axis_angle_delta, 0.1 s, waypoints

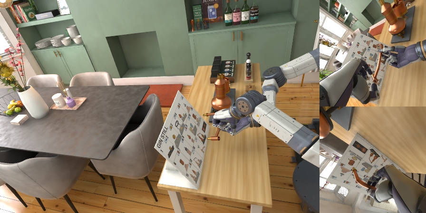R 649 157 178, 89 7 46, 44 20 -88, 7, tips 14 34 124, 25 54 126, 7 57 125, -10 43 56, -22 41 51. L 611 277 223, 12 13 -98, -76 65 -1, 16, tips 17 -25 106, 17 -68 107, 6 -43 74, -10 -40 66, -21 -39 60. Base. Camera 542 976 899, 36 -74 -58, -93 -29 -21

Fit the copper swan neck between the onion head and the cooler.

right position: 0.0 0.0 0.0; gripper: 0.0; thumb: 0.3 2.0 -0.7; index: -0.4 -1.1 -0.4; middle: -0.2 -0.9 -0.4; ring: 0.0 0.0 0.0; little: 0.0 0.0 0.0
left position: -0.5 0.9 -0.1; rotation: -0.07 -0.43 -0.90 8.8; gripper: 1.6; thumb: 0.0 0.0 0.0; index: 0.0 0.0 0.0; middle: 0.0 0.0 -0.1; ring: 0.0 0.0 -0.1; little: 0.0 0.0 0.0
base: 0.0 0.0 0.0
